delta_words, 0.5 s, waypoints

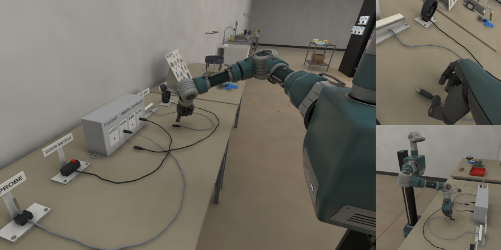R -29 437 893, -20 98 4, 17 0 99, 13, tips 17 27 106, 18 67 108, 7 44 74, -10 40 66, -21 39 59. Base. Camera 478, 2 46 89, 100 -3 0

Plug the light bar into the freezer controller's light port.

R left 8 down 45 near 2 tipaway 0 open 1t499500500i500500499m500500500r500500500l500500500 B500500500
